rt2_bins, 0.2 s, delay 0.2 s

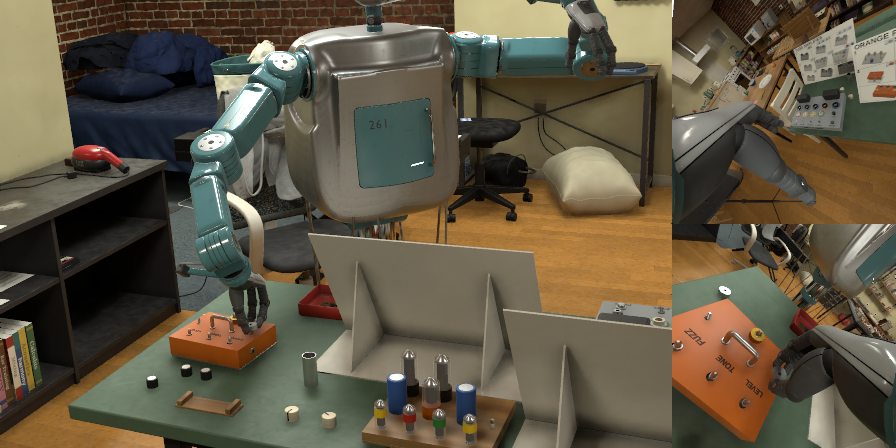R 387 -470 68, 0 0 -100, -64 77 0, 16, tips 15 30 124, 25 62 126, 6 61 124. L 415 315 492, 0 0 -100, -100 0 0, 96, tips 15 12 123, 21 -106 124, 4 -106 125. Base. Camera 1996 -953 807, -88 37 -31, 41 91 -6

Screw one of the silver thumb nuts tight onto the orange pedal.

0 128 128 128 128 128 128 251 128 128 128 128 128 128 128 128 128 128 128 128 128 128 128 0 128 128 128 128 128 128 128 128 128 128 128 128
